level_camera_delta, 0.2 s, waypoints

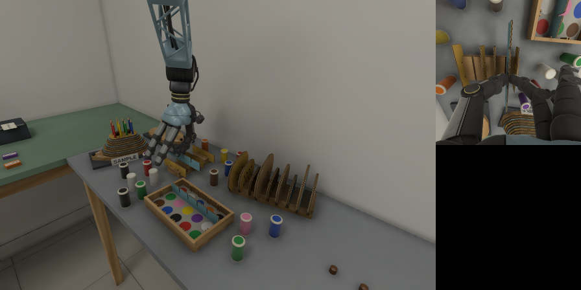R -127 388 715, -6 100 -7, -68 -9 -73, 0, tips 0 -12 175, 30 109 169, 0 9 178, -30 108 170. Base. Camera 477, 1 45 89, 100 -2 0

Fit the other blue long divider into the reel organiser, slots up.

R505469468500500501500t500510496i500499501m500487494r500496502 B500500500
